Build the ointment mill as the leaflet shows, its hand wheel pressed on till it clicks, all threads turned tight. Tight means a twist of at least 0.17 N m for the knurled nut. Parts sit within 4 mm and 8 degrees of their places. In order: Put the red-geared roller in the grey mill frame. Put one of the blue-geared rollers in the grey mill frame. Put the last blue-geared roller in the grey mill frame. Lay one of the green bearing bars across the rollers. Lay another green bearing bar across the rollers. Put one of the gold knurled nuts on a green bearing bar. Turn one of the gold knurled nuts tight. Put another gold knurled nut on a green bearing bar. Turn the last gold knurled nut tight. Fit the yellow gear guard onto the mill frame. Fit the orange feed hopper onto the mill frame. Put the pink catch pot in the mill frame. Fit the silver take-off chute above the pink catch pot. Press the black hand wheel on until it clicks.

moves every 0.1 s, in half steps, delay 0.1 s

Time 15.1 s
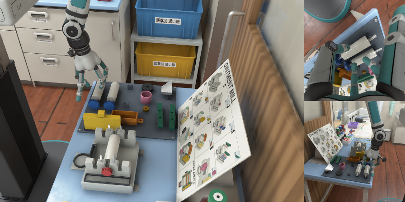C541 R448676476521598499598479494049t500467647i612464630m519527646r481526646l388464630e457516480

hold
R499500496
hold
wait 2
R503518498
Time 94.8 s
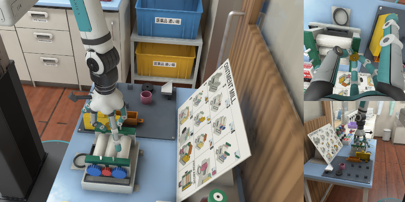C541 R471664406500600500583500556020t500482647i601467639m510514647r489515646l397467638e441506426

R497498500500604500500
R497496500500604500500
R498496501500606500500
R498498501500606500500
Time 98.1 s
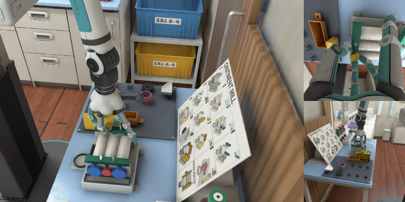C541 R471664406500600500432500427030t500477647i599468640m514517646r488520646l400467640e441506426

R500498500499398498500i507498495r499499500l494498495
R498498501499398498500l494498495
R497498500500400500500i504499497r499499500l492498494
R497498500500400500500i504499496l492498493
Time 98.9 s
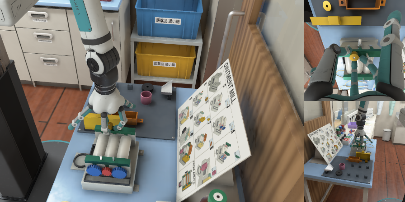C541 R471664406500600500564500423031t500476647i605466636m513519646r486519646l388464630e441506426

R498500501m501500500
hold
Rt500502500i506498495m500499500r501499500
R498498501500502500500t500505500m499496500r503496500
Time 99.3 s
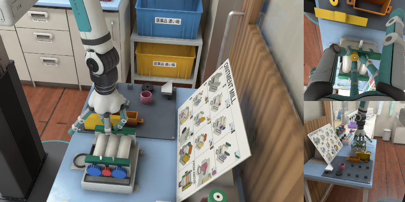C541 R471664406500600500566500425030t500476647i609465633m512519646r486519646l388464629e441506426

R498498501500504500500
R498498501500504500500t500505500m499496500r503496500
R497498500500504500500t500505500m498497500r503496500
R497498500500504500500t500500499m497497501r500500499
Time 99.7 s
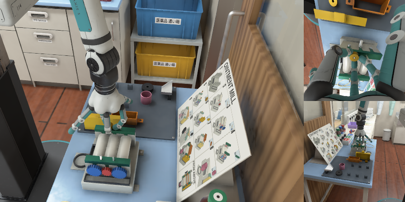C541 R471664406500600500565500424023t500481647i612463629m512516646r488516647l388464629e441506426

R498500501500508500500t500506497m497497498r503495497
R498500501500522500500t500517490i496501503m491489492r509487491l504501504
R498500501500536500500t500526483i494502505m487482485r514480486l506502505
R497498500500540500500t500520487i494502505m489486489r511484489
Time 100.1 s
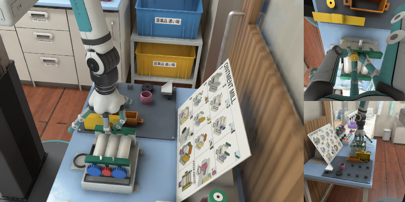C541 R471664406500600500555500417020t500483646i611464631m511514646r490515646l388464630e441506426

R497498500500538500500t500519488i494502505l506502505
R497496500500534500500i494502505m488488490r509484490l506502505
R497496500500532500500i494502505m487488490l506502504
R497498500500534500500i494502504l506502504
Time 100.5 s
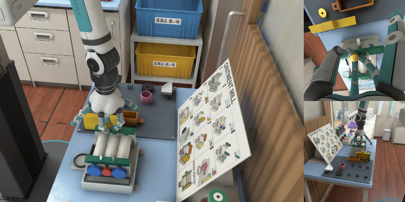C541 R471664406500600500531500405019t500483646i604466637m512513646r491515646l396466637e441506426

R497498500500534500500t500521486i494502504m485486488r510481488l507502504
R497496500500532500500t500524484i494502504m484484486r511479486l507502504
R497496500500532500500t500526482i493502504m482482484r512477484l507502504
R497498500499534498500i494502503l507502504
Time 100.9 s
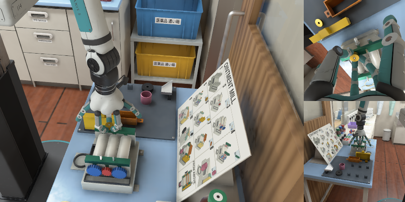C541 R471664406500600500509500400019t500483646i598468641m512513646r491515646l403469641e441506426

R497496500499534498500m482483484l506502503
R497496500500534500500i497501502r512478484
R497496500500534500500i497501502m481484484
R497496500500534500500
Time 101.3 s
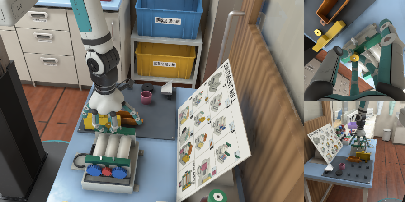C541 R471664406500600500484500401018t500484646i592470644m512512646r491515646l410471645e441506426

R497496500500534500500i499501500r511477484
R497496500500534500500
R497496500500534500500t501526482m479485484r510476484
R497496500500534500500t501526482i499500500
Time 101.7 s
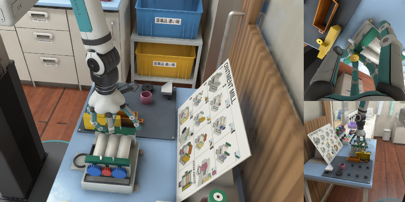C541 R471664406500600500458500409018t500484646i590471645m513512645r492516646l411471645e441506426

R497496500500534500500
R497496500500534500500
R497496500500534500500t501526482m478486484r508475484
R497496500500534500500
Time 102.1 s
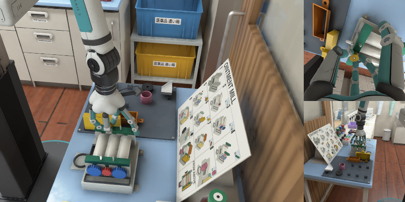C541 R471664406500600500437500422018t500484646i589471645m513512646r494516646l411471645e441506426

R497496500499534498500t501526482r506474485
R498498501499536498500t501526482r505474485
R498498501500536500500t501526482
R497496500500534500500t502526482
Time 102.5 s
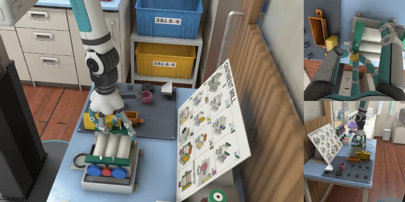C541 R472664406501600500420500440018t500484646i589471645m510513645r493517646l411471645e441506426

R497498502500492500500t502525482m482485485r506472483
Rt502526482m483487486
Rt502525482m484486486
Rt502525482m486486486r508472482
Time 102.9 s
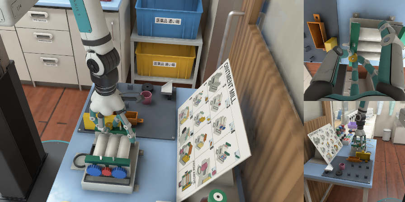C541 R472664405501600500420500440017t500484645i589471645m507512645r491516647l411471645e441506426

Rt502525483
Rt502525483m486486487
R498498501500500500500t501525483r507471482
Rt501525482r507471481
Rt501525482m487486487
Rt501525483r508471481
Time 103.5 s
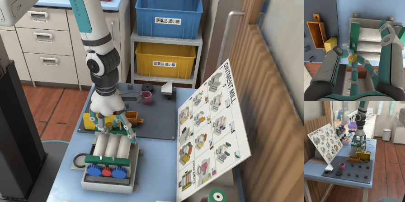C541 R472664405501600500420500440016t500484645i589471645m506512644r489516647l411471645e441506425

R498498501t501525483m488487488
Rt501525482
hold
Rt501525482m489487489r509470480
R498498501
hold
Rt501526482m490488490
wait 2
R496498505t500514492m495494495r507485491
R494498509t500499500m500499500r500499500
Rm500501500r499500500
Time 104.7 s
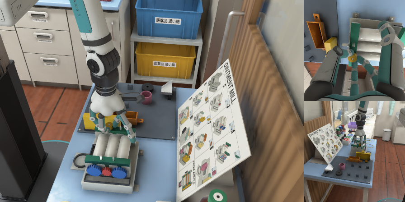C541 R472664405501600500420500440018t500483646i589471645m507513645r490517647l411471645e441506426

Rt500499500r498500500
Rm499500499
Rt500499500m499500499r498500500
Rt500495500i502499499m501504499r496502500l498499499
R495496504t500493500i512496494m503506500r496503499l488496494
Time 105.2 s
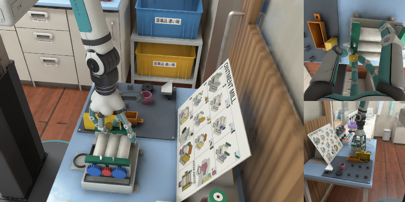C541 R472664406501600500420500440022t500481646i589471645m509514645r488518647l411471645e441506426

R495476506500494500500i516495491m505507500r496503499l487496492
R494458509500484500500t500497500i513496492m505505501r499501499l485495490
R489456516500462500500i512496491m503502501l487496490
R484468525500440500500i510497492m501500501r501500500
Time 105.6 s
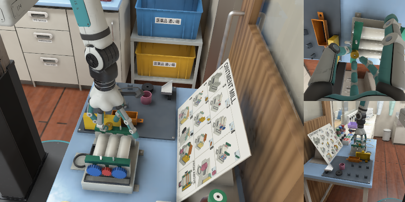C541 R471658407501600500425500434035t500475646i603466637m514521645r485521646l397467637e438500428

R482478529500430500500l493498494
R481484532500426500500t500500501i505499496m500499501
R481486532500426500500
R481490532501426502500
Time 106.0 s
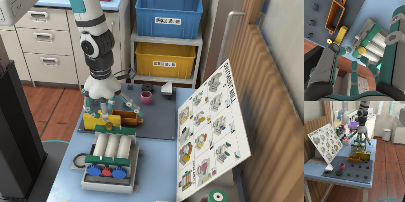C541 R467654413501600500469500405034t500475646i612464630m514521646r485521646l388464630e436495432

R480492530501424502500
R480496530500424500500
R479498531500426500500
R480500533500426500500
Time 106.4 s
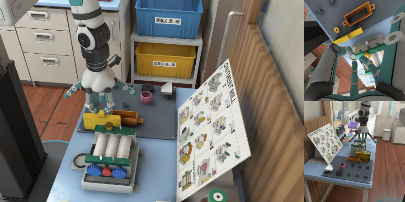C541 R464653420500600500524500403034t500475647i613464629m514520647r485521646l388464629e436493435

R481502532500426500500
R480506530500426500500
R480510530500426500500
R479514531500426500500
